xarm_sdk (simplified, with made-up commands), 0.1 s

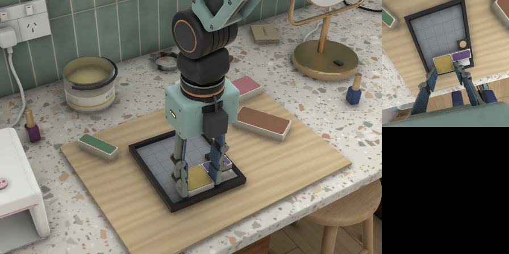R 429 209 47, 0 0 -100, 22 -98 0, 50. Camera -165 407 682, 73 -22 -64, -28 -96 2
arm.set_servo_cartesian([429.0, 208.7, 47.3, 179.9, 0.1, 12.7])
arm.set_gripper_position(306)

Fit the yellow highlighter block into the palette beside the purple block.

arm.set_gripper_position(369)
